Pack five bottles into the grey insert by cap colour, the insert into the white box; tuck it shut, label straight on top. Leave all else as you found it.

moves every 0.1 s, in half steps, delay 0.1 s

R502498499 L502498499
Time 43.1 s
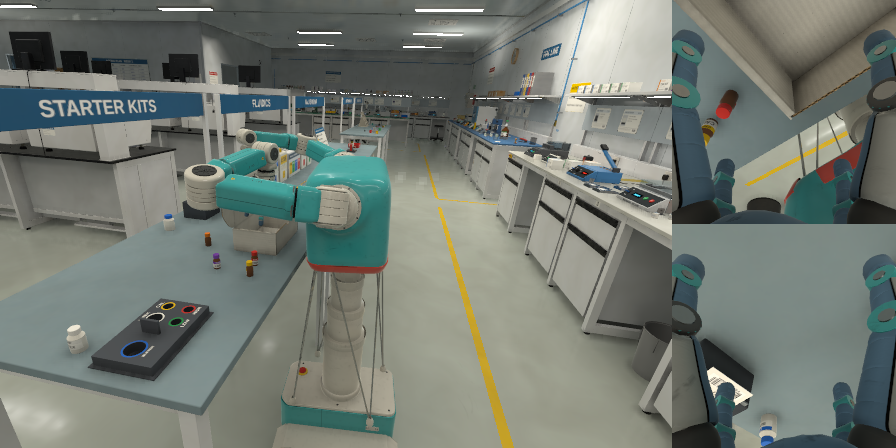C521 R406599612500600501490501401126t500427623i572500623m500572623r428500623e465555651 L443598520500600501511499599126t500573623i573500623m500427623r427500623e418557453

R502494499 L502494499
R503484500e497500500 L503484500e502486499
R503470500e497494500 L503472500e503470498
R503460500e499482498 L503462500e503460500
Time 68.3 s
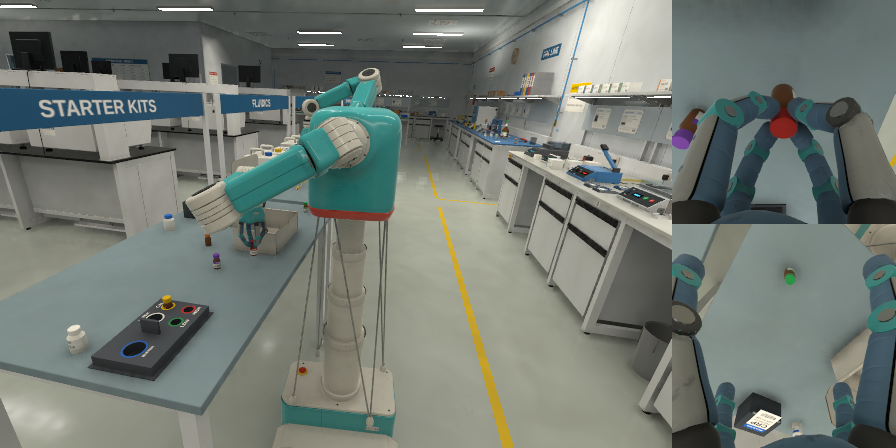C521 R471567640500600500464500407126t500427623i572500623m500572623r428500623e537484650 L435611495500600500583500556013t500513623i513500623m500486623r487500623e433559423

L469460411
L466484401
L465496396
L465498396
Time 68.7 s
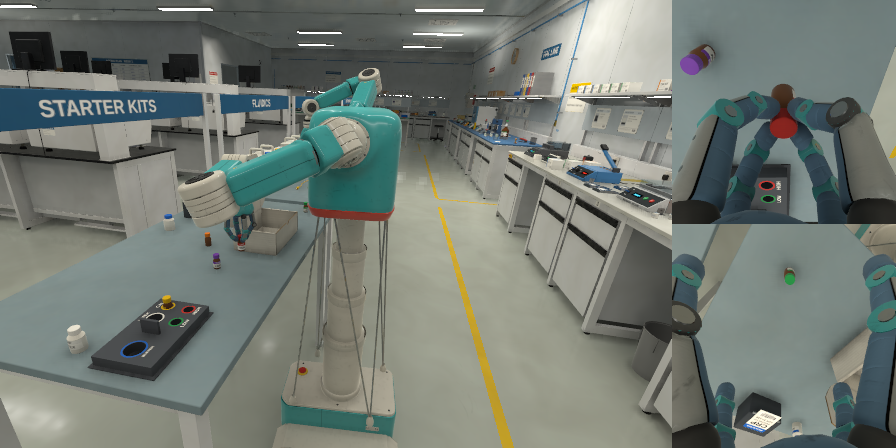C521 R471567640500600500464500407126t500427623i572500623m500572623r428500623e537484650 L429602478500600500583500556013t500513623i513500623m500486623r487500623e438549406

L464498395
L464498397e554452435
L463498396
L464498397
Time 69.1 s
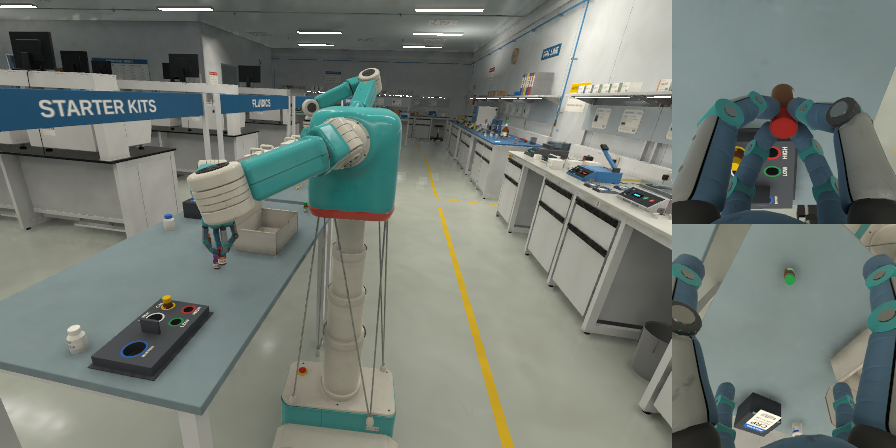C521 R471567640500600500464500407126t500427623i572500623m500572623r428500623e537484650 L421602455501600500583500556013t500513623i513500623m500486623r487500623e450540389

L465498399
L465500399
L470516413
L478534434
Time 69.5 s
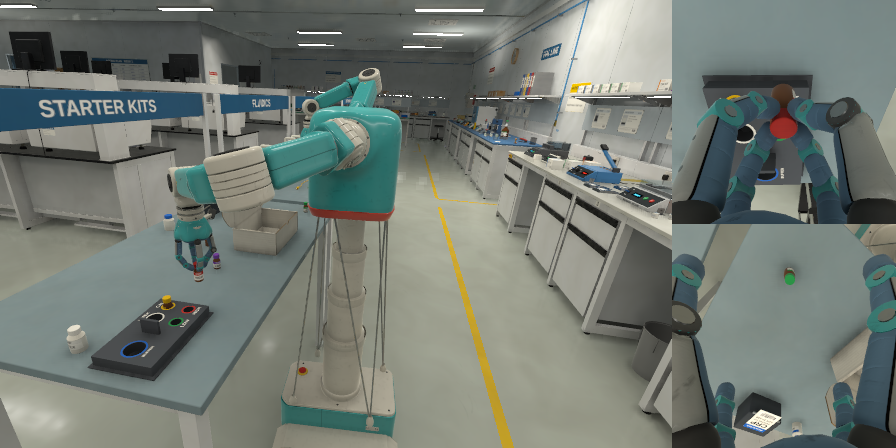C521 R471567640500600500464500407126t500427623i572500623m500572623r428500623e537484650 L414602433501600500583500556013t500513623i513500623m500486623r487500623e461532381

L489538466
L497532490
L500518500
hold
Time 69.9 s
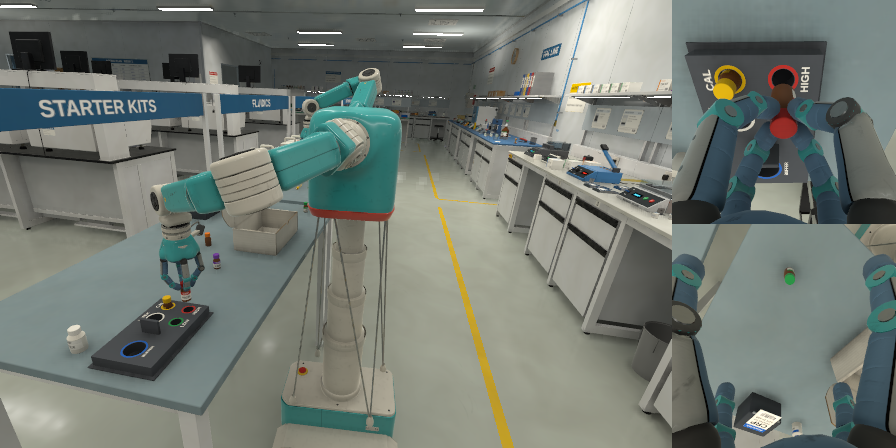C521 R471567640500600500464500407126t500427623i572500623m500572623r428500623e537484650 L410610424501600500583500556013t500513623i513500623m500486623r487500623e463534380

hold
hold
L501496502
hold
L501496502
L501496502
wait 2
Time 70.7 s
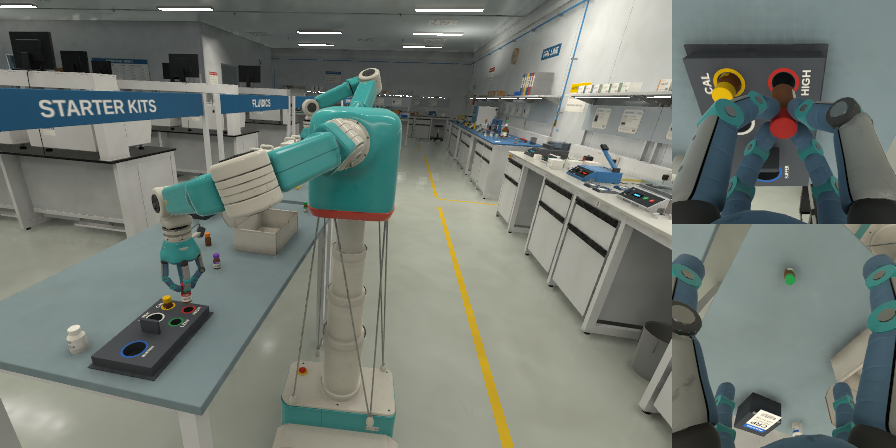C521 R471567640500600500464500407126t500427623i572500623m500572623r428500623e537484650 L410611424501600500583500556013t500513623i513500623m500486623r487500623e463534380

hold
L500502500
L502506499
L503510500
L503510500
L500510500
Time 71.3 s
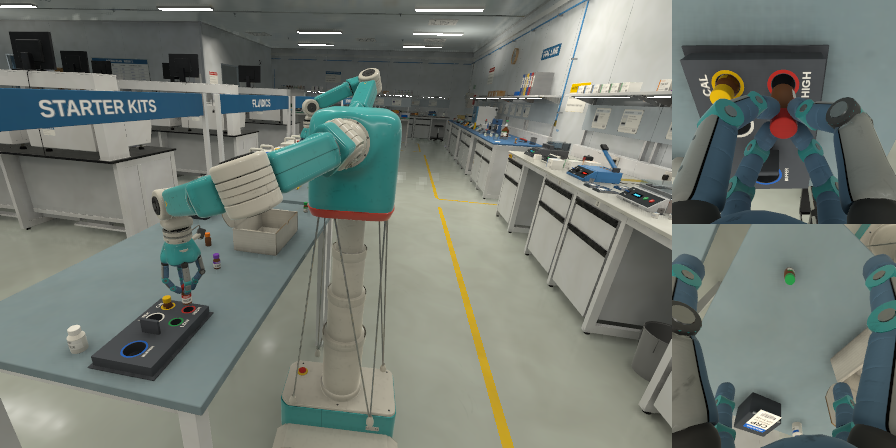C521 R471567640500600500464500407126t500427623i572500623m500572623r428500623e537484650 L411612424501600500583500556013t500513623i513500623m500486623r487500623e463535380

L500510500
L500508500
L502508499
L502510499
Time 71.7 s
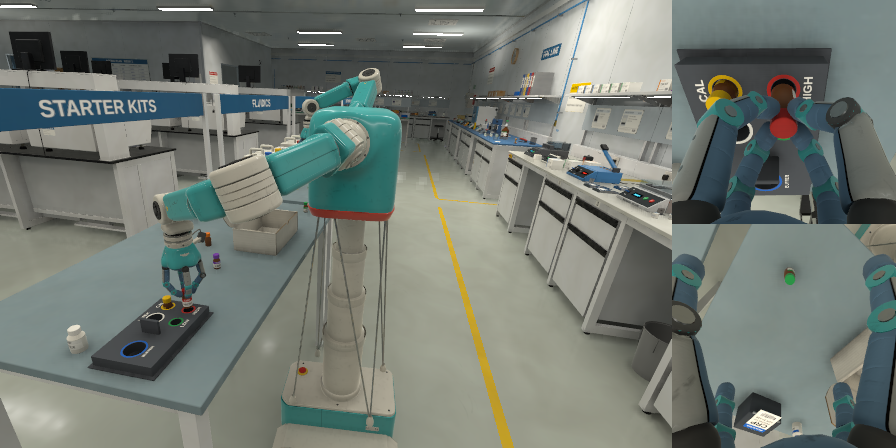C521 R471567640500600500464500407126t500427623i572500623m500572623r428500623e537484650 L410615424501600500583500556013t500513623i513500623m500486623r487500623e463537380

L502510499
L500508500
L501508502
L501508502
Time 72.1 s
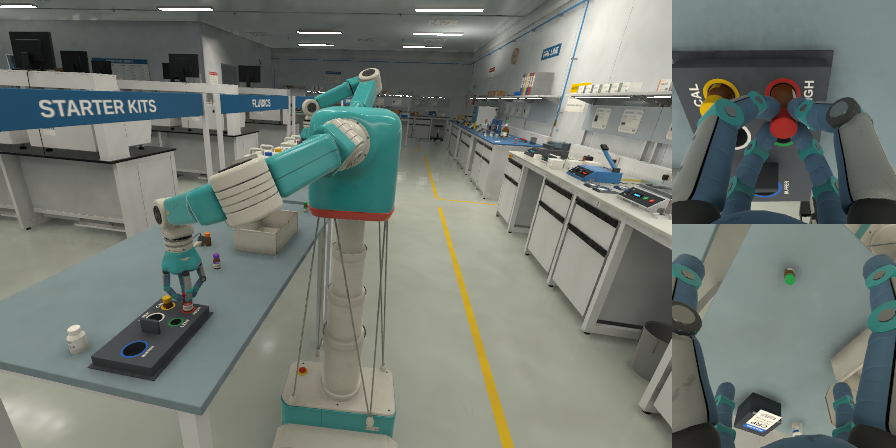C521 R471567640500600500464500407126t500427623i572500623m500572623r428500623e537484650 L411617424501600500583500556013t500513623i513500623m500486623r487500623e463538381

L500508500
L500508500
L502510499
L502510499
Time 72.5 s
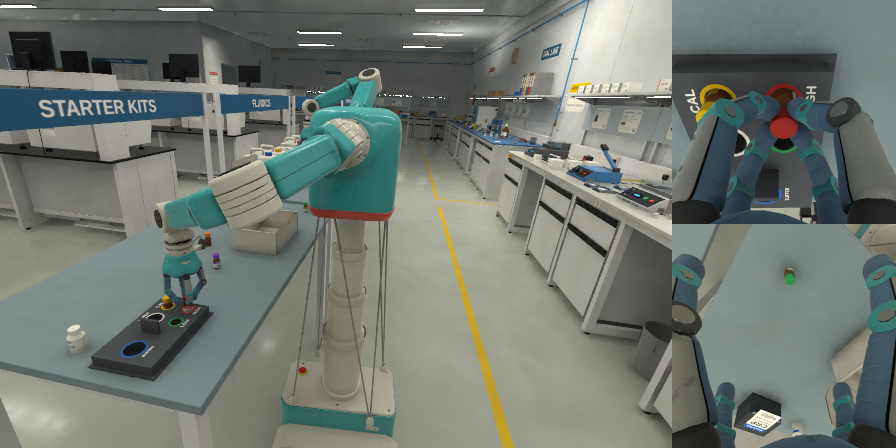C521 R471567640500600500464500407126t500427623i572500623m500572623r428500623e537484650 L410620424501600500583500556013t500513623i513500623m500486623r487500623e462540381

L502508499
L501508502
L501506502
hold
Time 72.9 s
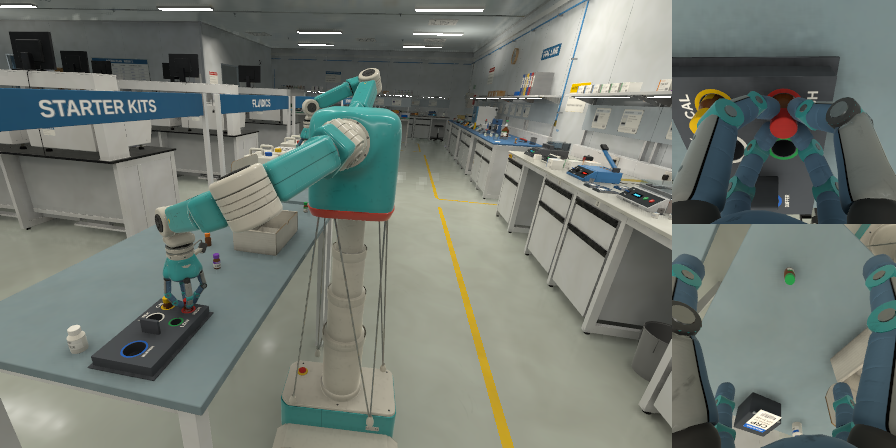C521 R471567640500600500464500407126t500427623i572500623m500572623r428500623e537484650 L411622424500600500583500556013t500513623i513500623m500486623r487500623e462541381

hold
R500510497500498500500t500507500i494500500m500494500r506500500 L502498499t500493496i490500495m500510495r510500495
R499526496500496500500t500512500i488500500m500488500r512500500 L502496499t500499499i498500499m500502499r502500499
R498552494500492500500t500511500i489500500m500489500r511500500 Lt500501500i501500500m500499500r499500500
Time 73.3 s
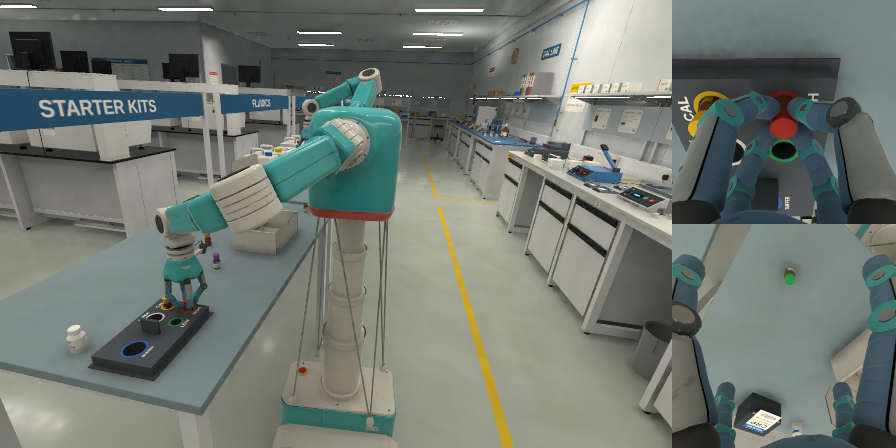C521 R471568640500600500465500406126t500429623i571500624m500571624r429500624e537485650 L411622424500600500583500556013t500513623i514500623m500486623r486500623e462541381

R497576492500490500500t500509499i490500499m500490499r510500499 L500492500t500502500i502500500m500498500r498500500
R494594489500488500500t500506500i490500500m500490500r510500500 L500482500t500503500i503500500m500497500r497500500
R493600488500488500500t500505500i489500500m500489500r511500500 L500472500t500506500i506500500m500494500r494500500
R493596488500488500500t500505500i488500500m500488500r512500500 L500454500t500514500i514500500m500486500r486500500
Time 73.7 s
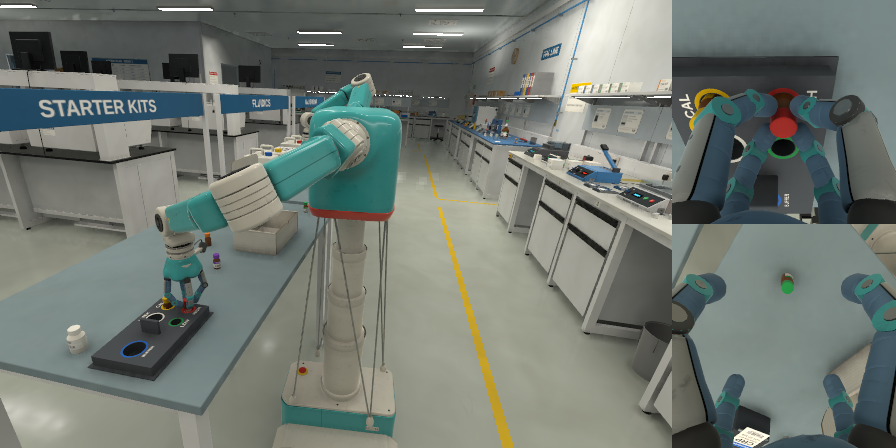C521 R470584638500600500472500404100t500443623i556500623m500556623r444500623e529491656 L411621424501600500583500556019t500516623i516500623m500484623r484500623e462540381

R496584491501488502500t500506500i489500500m500489500r511500500 L500440500t500516500i516500500m500484500r484500500
R497560492501492502500t500508500i489500500m500489500r511500500 L500448500
R499536496500496500500t500508500i488500500m500488500r512500500 L503464500e500476497
R500514497500498500500t500509500i495500500m500495500r505500500 L502482499
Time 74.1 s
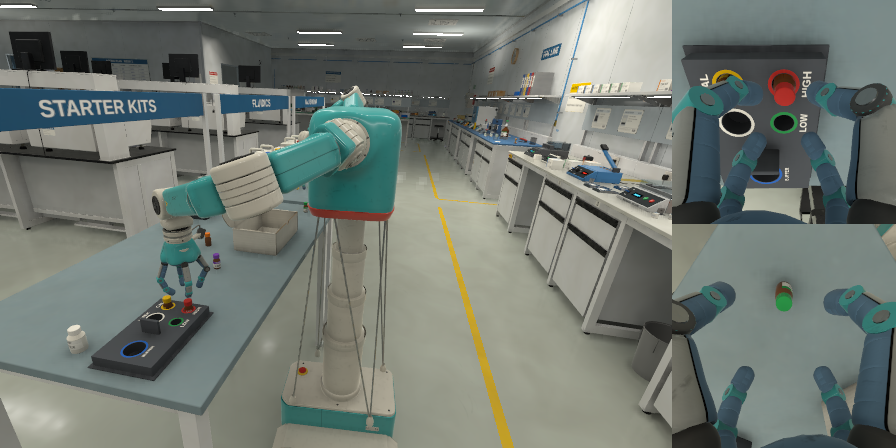C521 R469602636500600500480500402080t500450623i543500623m500543623r457500623e520504663 L411611424500600500583500556049t500532623i531500623m500469623r469500623e463535380

Rt500508500i495500500m500495500r505500500 L500492500
R502498499t500508500i499500500m500499500r501500500
Rt500506499i487500497m500487497r513500497
Rt500503500i497500500m500497500r503500500
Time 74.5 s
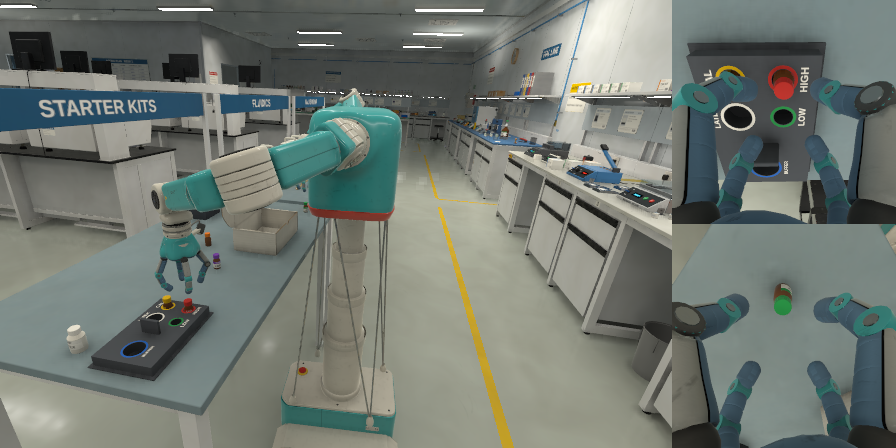C521 R469604636500600500481500402062t500460623i536500624m500536624r464500624e519506663 L411609424501600500583500556054t500534623i533500623m500466623r467500623e463533379

Rt500506499i493500498m500493498r507500498
Rt500515497i484500495m500484495r516500495 L500500497
Rt500502501i503500501m500503501r497500501
Rt500497501i508500502m500508502r492500502
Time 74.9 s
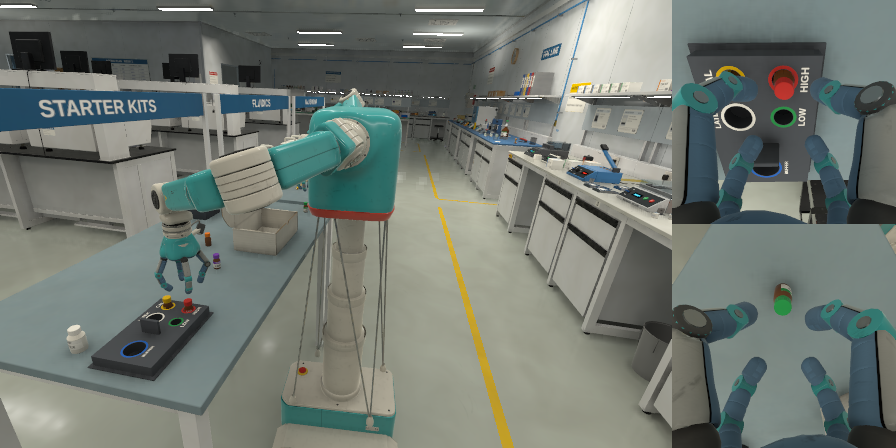C521 R469604636500600500481500402043t500469622i526500621m500526621r474500621e519506663 L411609424501600500583500556054t500534623i533500623m500466623r467500623e463533379

L500498500
hold
hold
R500510500t500505500i495500500m500495500r505500500
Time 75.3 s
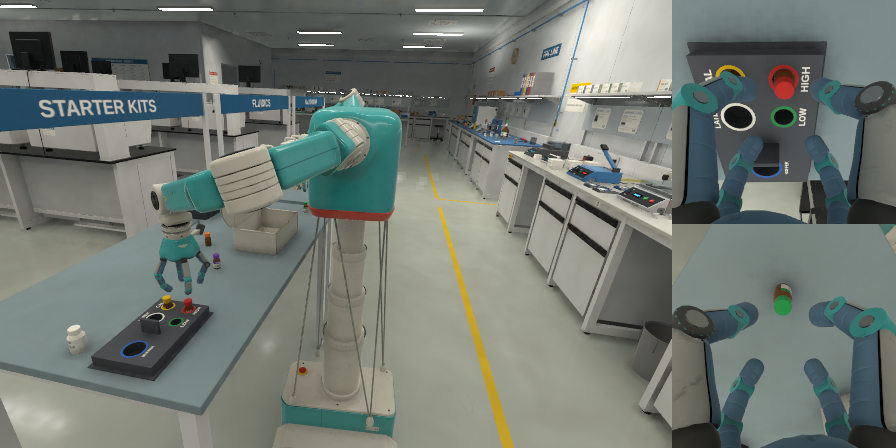C521 R469604636500600500481500402053t500467623i533500623m500533623r467500623e519506663 L410609424501600500583500556054t500534623i533500623m500466623r467500623e463533380

R500524500i495500500m500495500r505500500
R500542500t500505500i495500500m500495500r505500500
R500552497t500502499i497500499m500497499r503500499
R502552499t500510496i486500495m500486495r514500495
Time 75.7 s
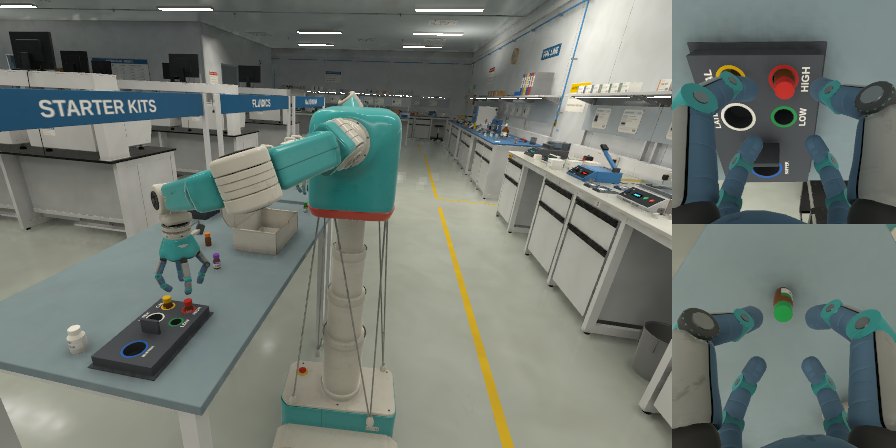C521 R469610636500600500481500402044t500471623i529500623m500529623r471500623e517510665 L410609424501600500583500556054t500534623i533500623m500466623r467500623e463533380

R502546499t500503499i495500499m500495499r505500499
R500534500t500508498i489500496m500489496r511500496
R500524500t500496503i505500503m500505503r495500503
R500512500t500496502i506500503m500506503r494500503
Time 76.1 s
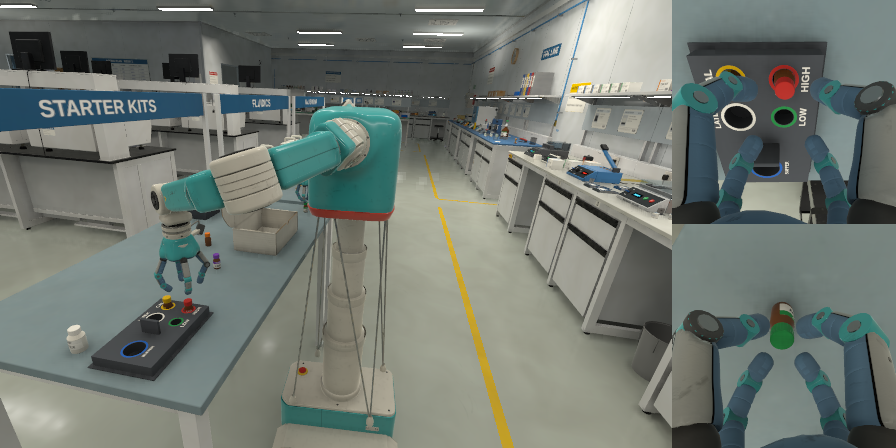C521 R469620635500600500481500402029t500478621i520500620m500520620r480500620e514519666 L410609424501600500583500556054t500534623i533500623m500466623r467500623e463533380

R502504499
hold
hold
Rt500504500i495500500m500495500r505500500
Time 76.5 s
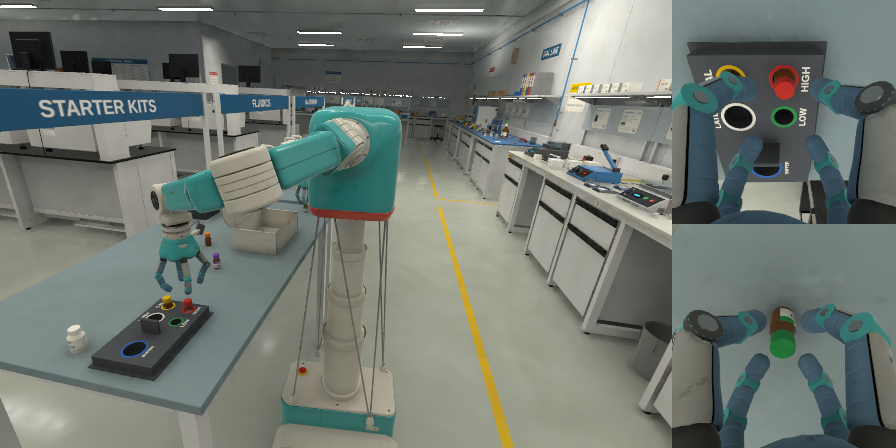C521 R469622635500600500481500402038t500474623i526500623m500526623r474500623e513520666 L410609424501600500583500556054t500534623i533500623m500466623r467500623e463533380

Rt500505500
Ri494500500m500494500r506500500
Rt500505500i494500500m500494500r506500500
Rt500505500i494500500m500494500r506500500
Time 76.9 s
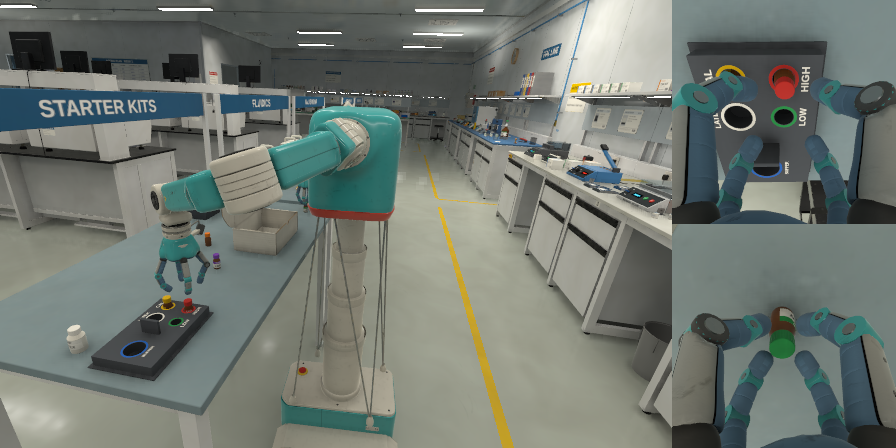C521 R469622635500600500481500402028t500479623i521500623m500521623r479500623e513520666 L410609424501600500583500556054t500534623i533500623m500466623r467500623e463533380

Rt500505500i494500500m500494500r506500500
Rt500505500i494500499m500494499r506500499
Rt500505500i494500499m500494499r506500499
Rt500505500i499500499m500499499r501500499
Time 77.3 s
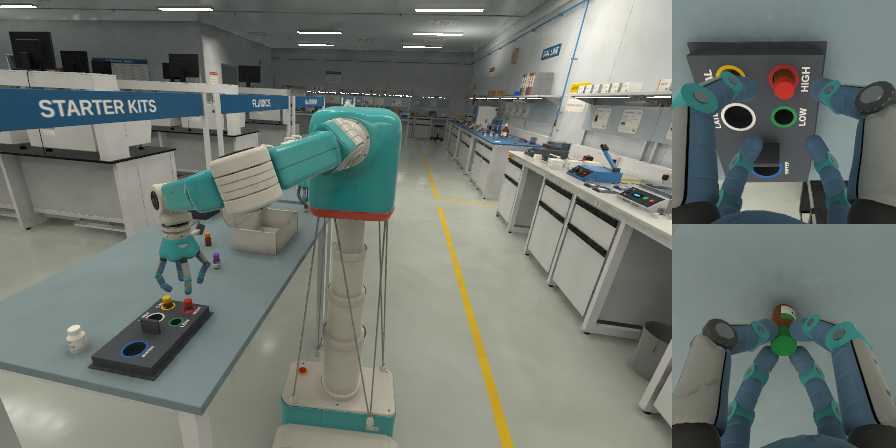C521 R469622635500600500481500402017t500485623i515500624m500515624r485500624e513520666 L410609424501600500583500556054t500534623i533500623m500466623r467500623e463533380

Rt500503498i493500497m500493497r507500497
Rt500507495i487500493m500487493r513500493
Rt500510493i482500490m500482490r518500490
R500496500
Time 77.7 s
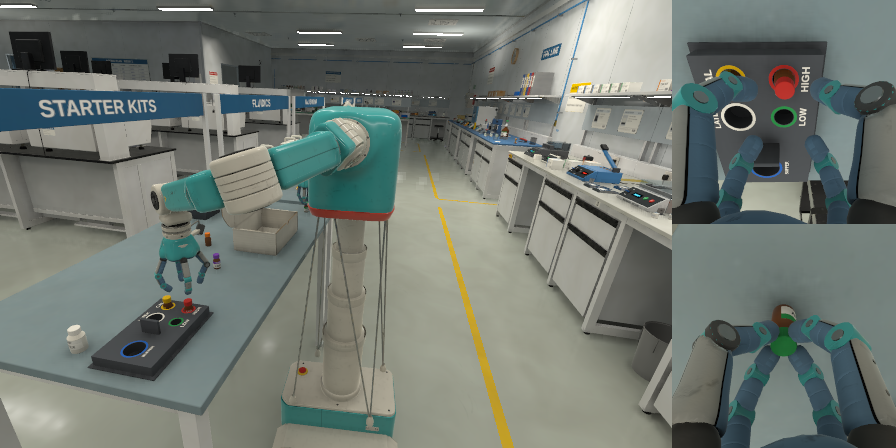C521 R469622635500600500481500402014t500486623i514500623m500514623r486500623e513520666 L410609424501600500583500556054t500534623i533500623m500466623r467500623e463533380

R500484500t500510495
R500466500
R502440499
R498418494
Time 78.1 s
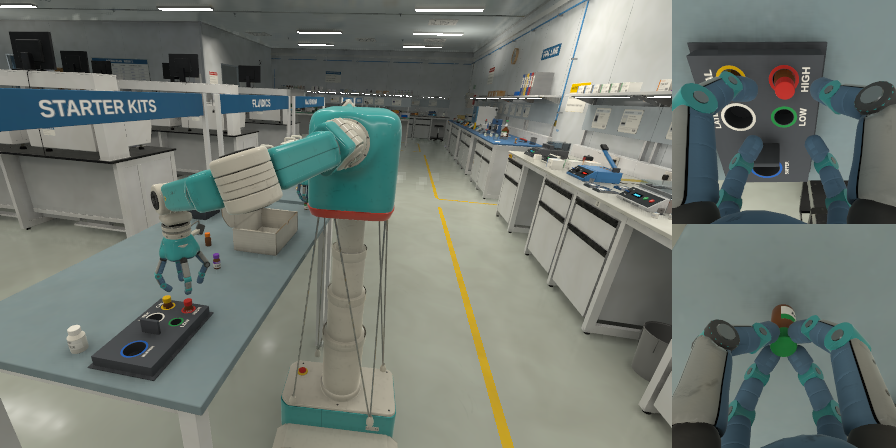C521 R469617635500600500481500402014t500486622i513500623m500513623r486500623e514518666 L410609424501600500583500556054t500534623i533500623m500466623r467500623e463533380

R489414471
R474422447
R457434445500498500500
R445438456
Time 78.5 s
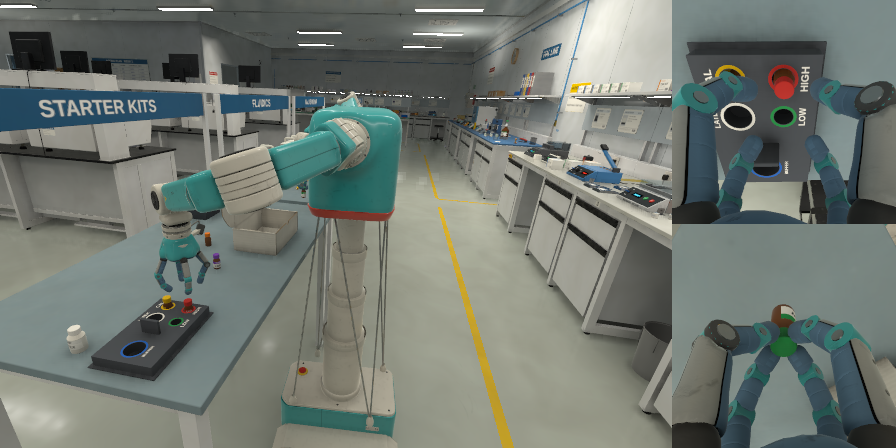C521 R465600628500600500481500402014t500486622i513500623m500513623r486500623e516509664 L410609424500600500583500556054t500534623i533500623m500466623r467500623e463533380

R445428486
R449414515
R453406535
R457406542
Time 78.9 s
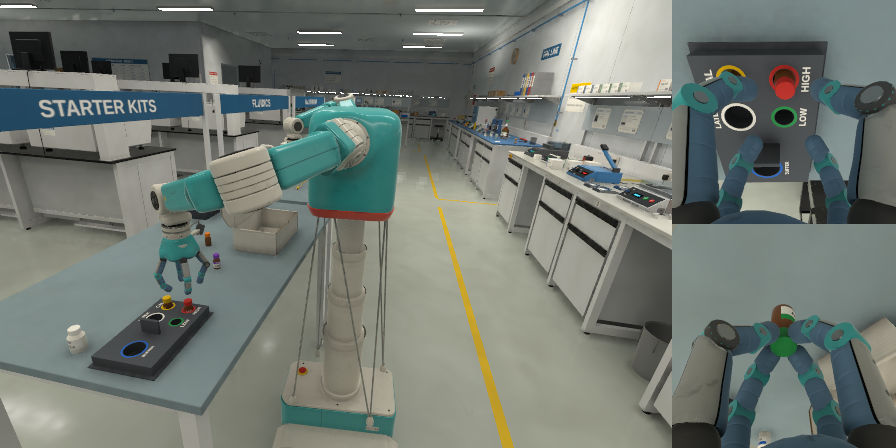C521 R453584627500600500481500402014t500486622i513500623m500513623r486500623e511510665 L410609424501600500583500556054t500534623i533500623m500466623r467500623e463533380

R458408544
R459408545
R459406545
R459410545
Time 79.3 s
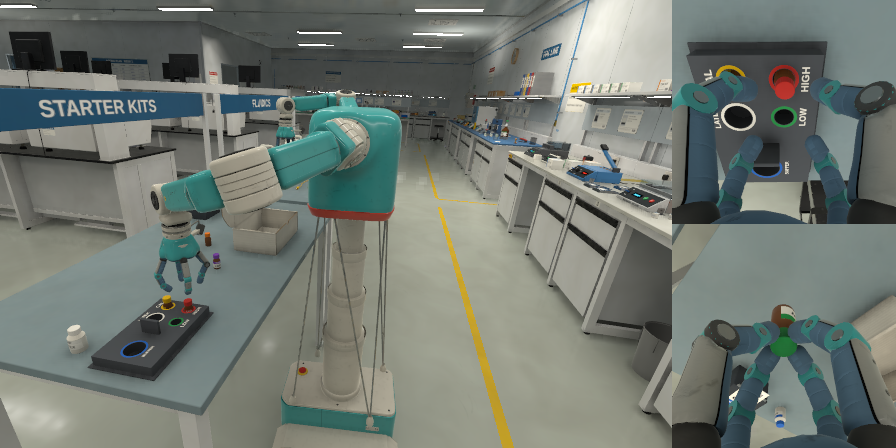C521 R443564637500600500481500402014t500486622i513500623m500513623r486500623e511506664 L410609424501600500583500556054t500534623i533500623m500466623r467500623e463533380

R460408547e469500498
R462410546500498500500e465496496
R462414543
R466424538
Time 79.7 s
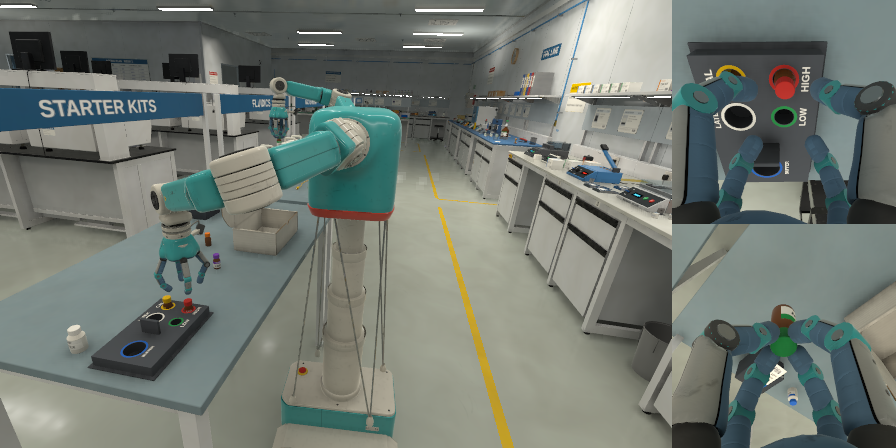C521 R434545647500600500481500402014t500486622i513500623m500513623r486500623e504506663 L410609424500600500583500556054t500534623i533500623m500466623r467500623e463533380

R474442529
R485464516
R496482508
hold
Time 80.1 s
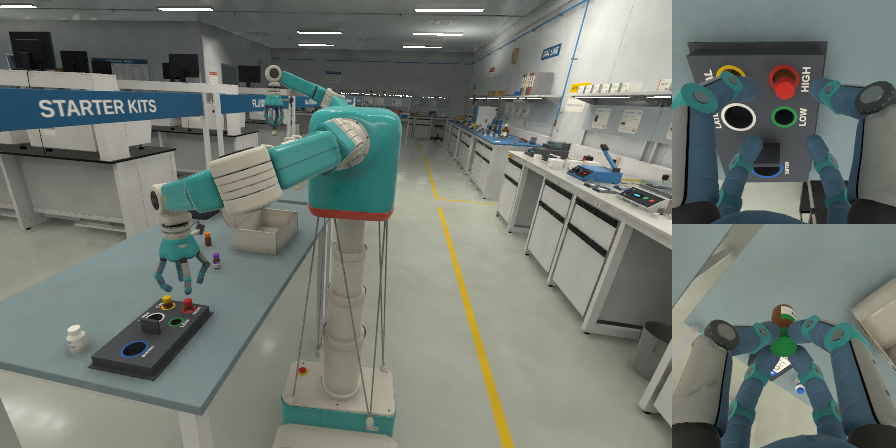C521 R429534652500600500481500402014t500486622i513500623m500513623r486500623e496506662 L410609424501600500583500556054t500534623i533500623m500466623r467500623e463533380

hold
hold
B499500501
B493500509
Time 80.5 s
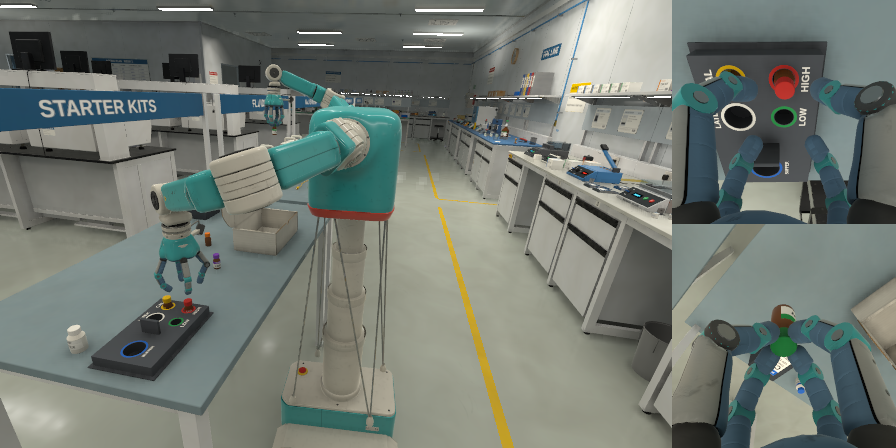C521 R429534652500600500481500402014t500486622i513500623m500513623r486500623e496506662 L410609424501600500583500556054t500534623i533500623m500466623r467500623e463533380

B481500523
R506496498 L509496498 B468499540
R510492497 L512494496 B458499554
B450500566
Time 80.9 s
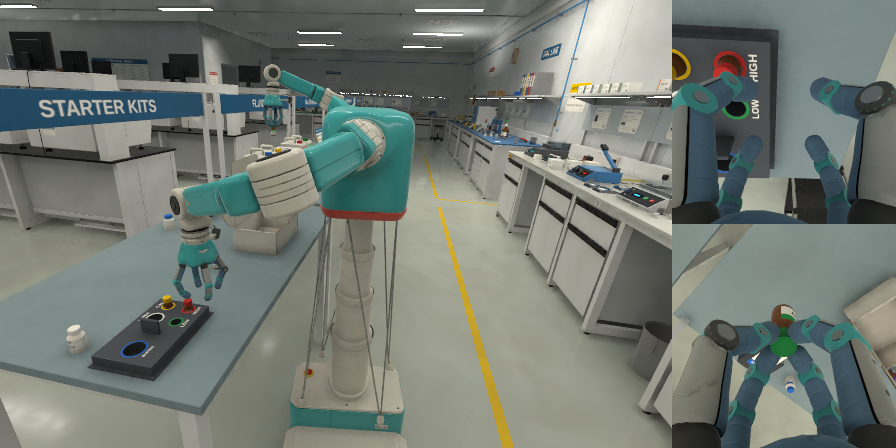C521 R429534645500600500488500401014t500486622i513500623m500513623r486500623e496506661 L428609417501600500579500562054t500534623i534500623m500466623r467500623e479533377

R499498498 L502498499 B446501574
B447501580
B449501583
B456503577
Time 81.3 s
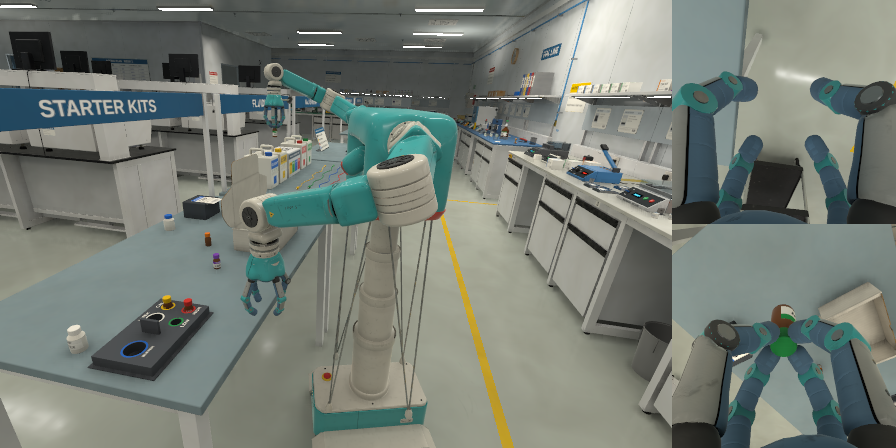C521 R433534631500600500504500400014t500486622i513500623m500513623r486500623e495506656 L468609405501600500568500573054t500534623i534500623m500466623r467500623e524533374

B466504569
B480504556
B492504541
R496500498 L494500499 B502504528
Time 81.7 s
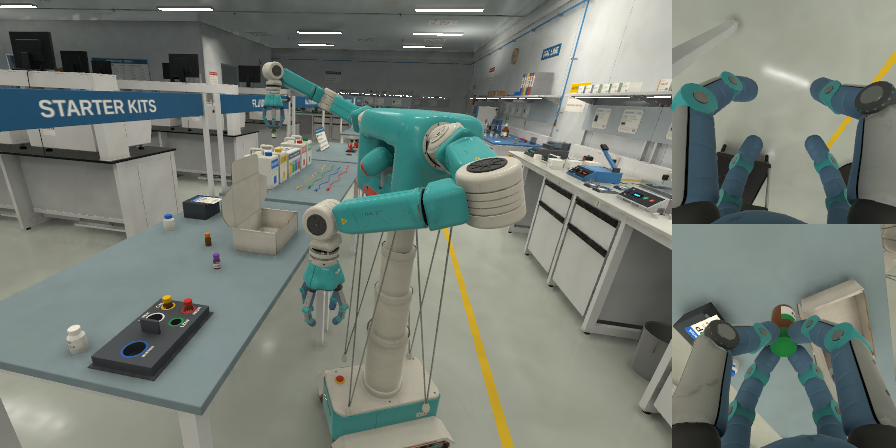C521 R433534617500600500517500401014t500486622i513500623m500513623r486500623e492506651 L496609397500600500558500581054t500534623i534500623m500466623r467500623e558533375

R498500504 B509504525
B513504529
B517505534
B521506541
